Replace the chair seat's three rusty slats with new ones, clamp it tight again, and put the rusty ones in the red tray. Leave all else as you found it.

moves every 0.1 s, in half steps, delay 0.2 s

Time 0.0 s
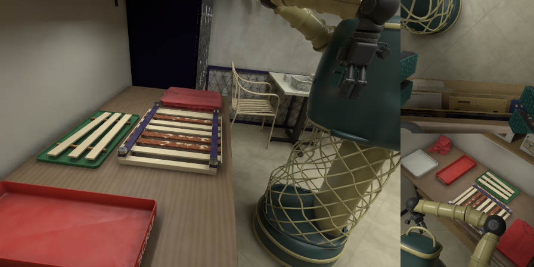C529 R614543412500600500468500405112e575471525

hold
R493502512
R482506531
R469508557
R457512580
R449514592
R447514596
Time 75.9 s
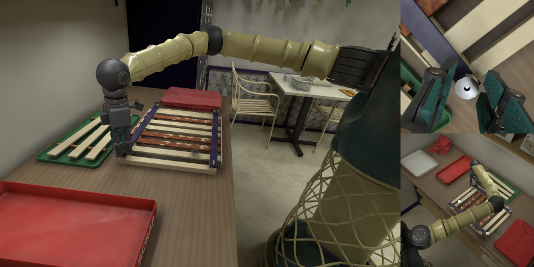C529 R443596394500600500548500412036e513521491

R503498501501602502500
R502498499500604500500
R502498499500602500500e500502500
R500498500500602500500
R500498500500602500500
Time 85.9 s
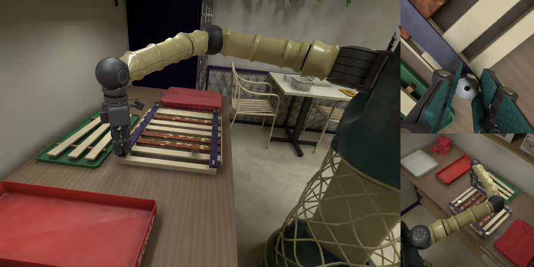C529 R443595394500600500552500415024e513520491

R502498499500492500500
hold
hold
R502484499501516502500
R501474502501530502500
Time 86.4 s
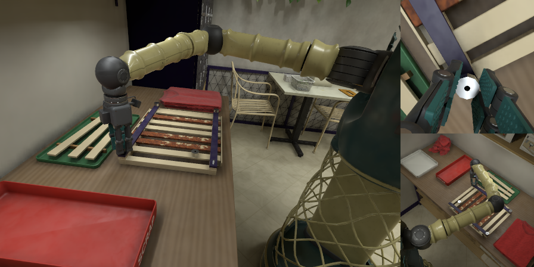C529 R443594394500600500565500424024e513520491

R504476509500536500500
R505488521500538500500
R505498535500538500500
R510506544500538500500
R524510539500536500500
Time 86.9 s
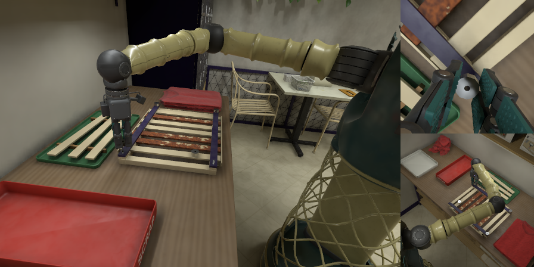C529 R443590398499600500541500409024e514519493

R535510527500536500500
R548512514500536500500
R554514502500536500500
R554514497500538500500
R547512495501538497500
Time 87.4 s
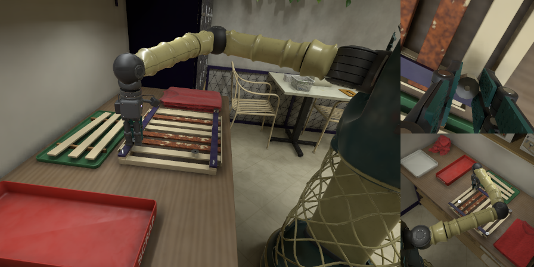C529 R451594405499600500507500400024e519521503

R531512496501536497500e505514511
R515512497500536500500e502510503
R507512500500538500500e501502502
R502504499500534500500e500500500
R500502500500520500500
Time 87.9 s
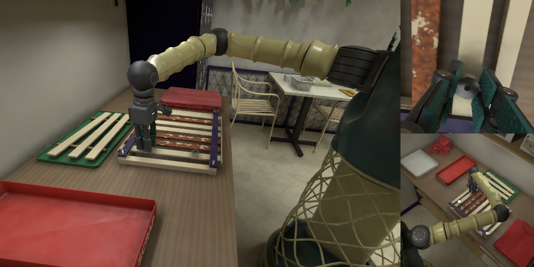C529 R460598405500600500469500405024e521523507

hold
R502498499
hold
R502498499500500500516
R502498499500502500500
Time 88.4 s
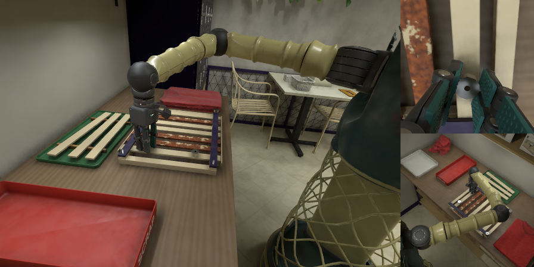C529 R460598405500600500460500408024e521523507

hold
hold
R502496499
R500486500
R501474502500504500500
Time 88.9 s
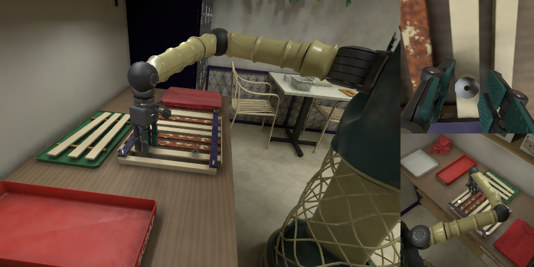C529 R460598405500600500460500409040e521523507

R502464513500516500500
R500462532500530500506
R496472558500538500500
R494484584500540500500
R494488598500538500500
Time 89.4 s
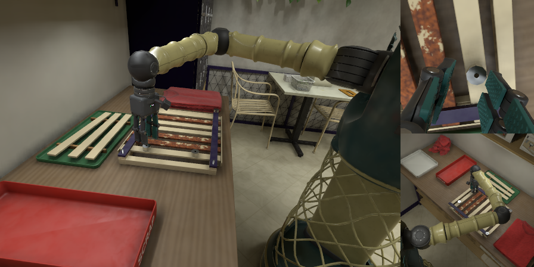C529 R459590412500600500443500418046e525523513

R493490604501538502500
R492490602501538502500
R494492601502538499500
R495494603502538499500
R495496603500538500500
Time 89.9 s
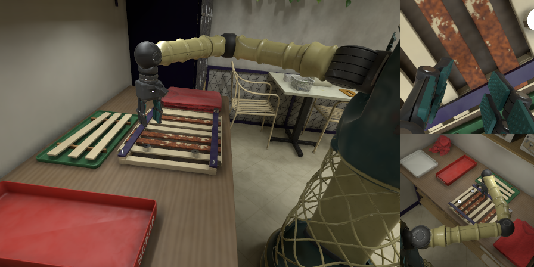C529 R457588437499600500419499441046e535528526

R495496603501540502500e547512545
R495498600503540501500e545512537
R497500599503538501500e542514534
R497502599501538502500
R497502599501538502500
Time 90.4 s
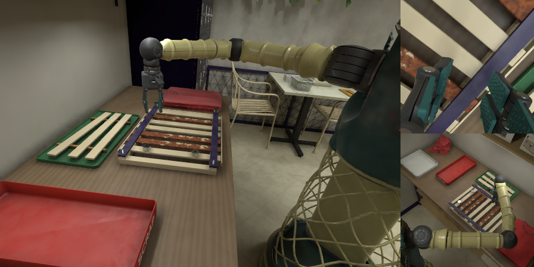C529 R454588465500600500403500474046e549532539

R497502596500538500500
R499502588502538499500
R499502578503538501500
R502500557503538501500
R503500539501536502500
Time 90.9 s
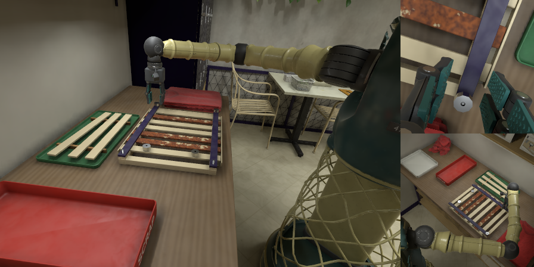C529 R452590495500600499401500513046e562538548

R504498517501522502500
hold
hold
R504496492502500499500
hold
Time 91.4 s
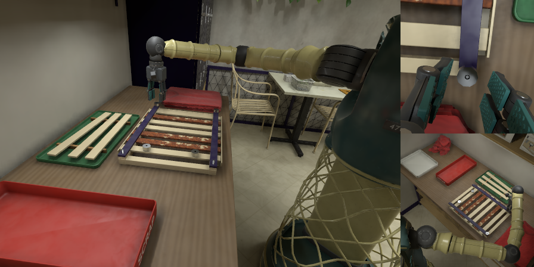C529 R452591501499600500405499530046e565539550

R503502493500500500493
R501514494
R501526497
R501528497
R501524497499500498482
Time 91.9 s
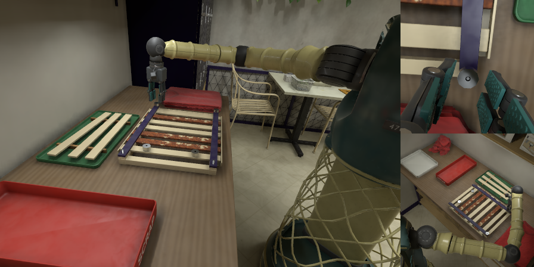C529 R452592501499600500405499531039e565539550

R502514496499498498500
R502506496500490500500
R502506496500456500500
R502506496499420498500
R502506496501400497500
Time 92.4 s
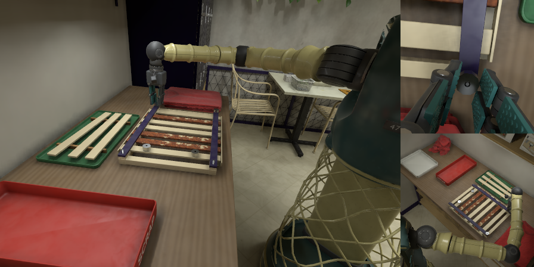C529 R452595501499600500403499524026e565539550

R504506495501396497500e484488491
R505506497501396497500
R505506497501396497500
R505506497501396497500
R506506498501396497500
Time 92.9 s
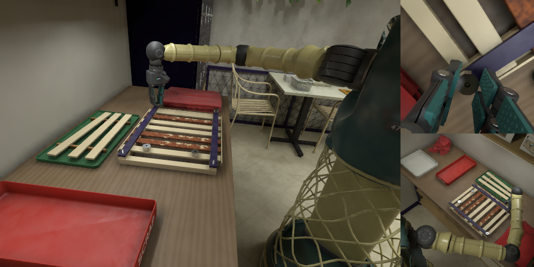C529 R451595500499600500427499431025e565538549

R506504498501408497515
R506504498501446497511
R504504499502494499500
R501502497500548500500
R499500496500584500500e484490491
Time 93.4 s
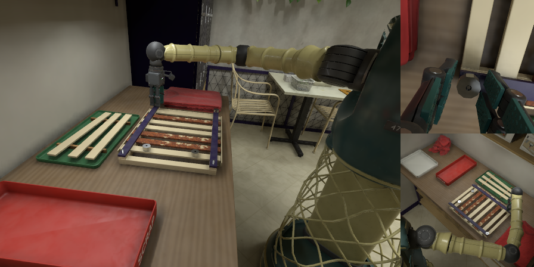C529 R452596501499600500477500403037e565538550

R502500496500600500500
R504500495500602500500
R502500496500604500500
R502500496500602500500
R502500496500602500500
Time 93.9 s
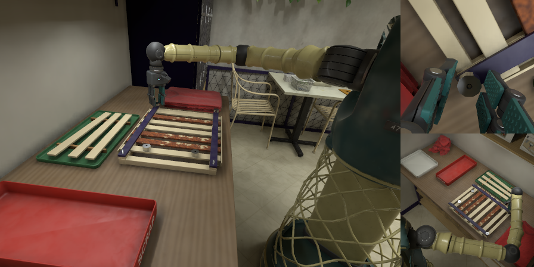C529 R452596501499600500410500456037e565538549

R502500496500602500500
R502502496500602500500
R504502495498602501500e484494491
R504500495498602501500
R502500496500604500500
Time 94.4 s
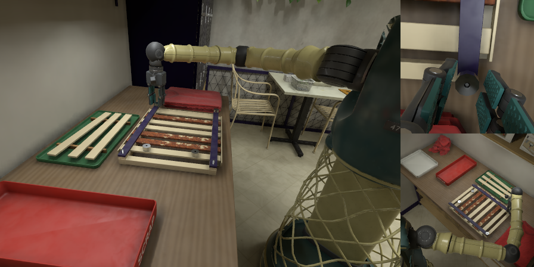C529 R451596501500600501408500540037e564539549

R502500496500604500500
R501500494500602500500
R502500496500602500500
R502500496500602500500e484492491
R504502495500602500500
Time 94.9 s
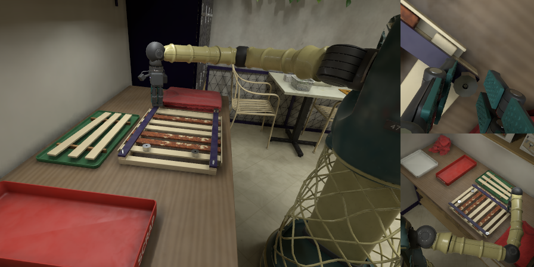C529 R451596501500600500490500599037e565540549

R504502495500602500500
R502500496500602500500
R502500496500604500500
R502500496500604500500
R502500496500604500500
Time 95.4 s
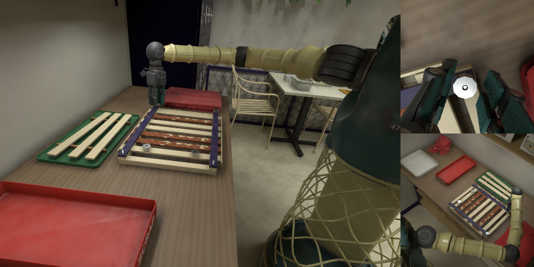C529 R452596501500600500569500572037e565540549

R502502496500602500500e484494491
R502502496500602500500
R502500496500596500484
R501500494500558500500
R501500494500512500500
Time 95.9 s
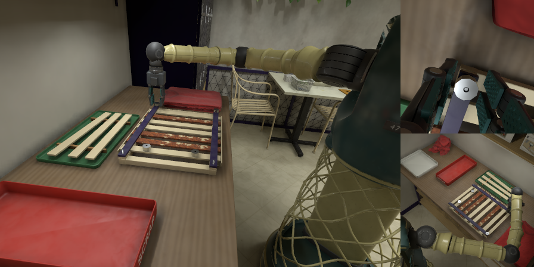C529 R452596501500600500597500476034e565541549

R501502494500460500500
R502502496500418500500
R502502496500400500500
R504502495499396498500e486486493
R504502495499396498500
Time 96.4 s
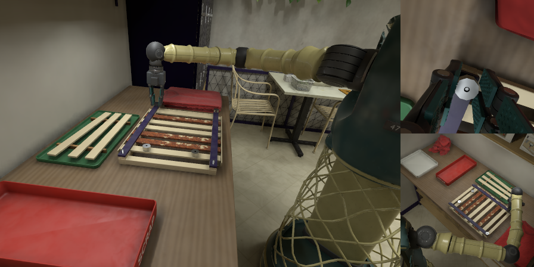C529 R451596501499600500599501516025e565541549

R505502497502396499500
R507502496502398499500
R507502496501396497500
R506502498501396497500
R506502498501396497500
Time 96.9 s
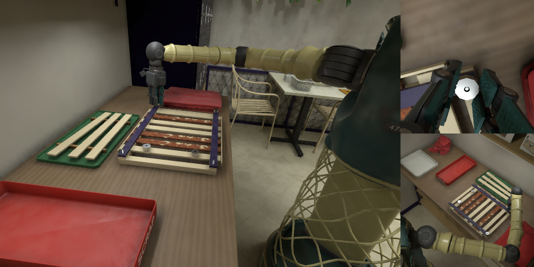C529 R451596500499600500552501585025e565540549

R506502498501396497500
R507502500501398497500
R507502500501398497500e484488491
R506502501502398499500
R506502501502396499500
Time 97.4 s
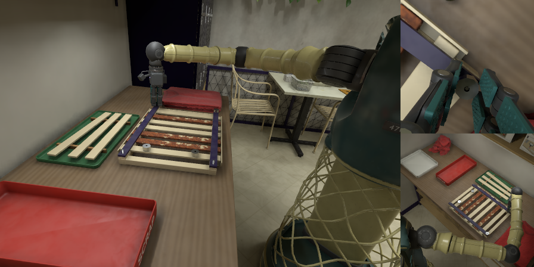C529 R451596500499600499461500592025e565540549

R505502504503396498500
R505502504503396498500
R503502505502396499500
R503502505501398497500
R502502503502398499500
